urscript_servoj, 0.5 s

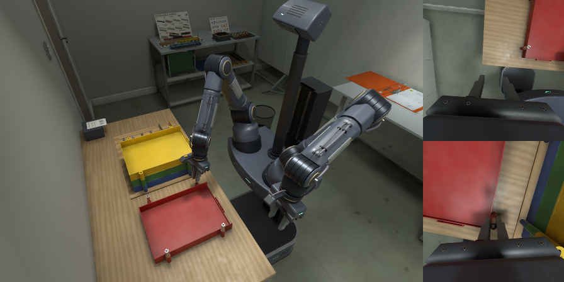R joints -36 38 -14 117 -27 26 32, 405 -51 91, 17 5 -98, 28 -96 0, 13. L joints -4 -15 -22 114 -24 68 -13, 301 381 281, 14 0 -99, -1 -100 0, 40. Torso joints 485. Base. Camera 680 663 977, -34 -68 -65, -90 44 0
servoj([-0.6284, 0.6698, -0.2363, 2.0489, -0.4665, 0.4528, 0.5548]) # right
rq_move(226) # right
servoj([-0.0724, -0.2623, -0.3774, 1.9832, -0.4110, 1.1843, -0.2208]) # left
rq_move(163) # left
set_torso([0.485])
set_base([0.000, 0.000, 0.0000])

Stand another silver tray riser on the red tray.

servoj([-0.6268, 0.7052, -0.2483, 2.0534, -0.4754, 0.4109, 0.5649]) # right
rq_move(255) # right
set_base([0.000, 0.000, 0.0002])
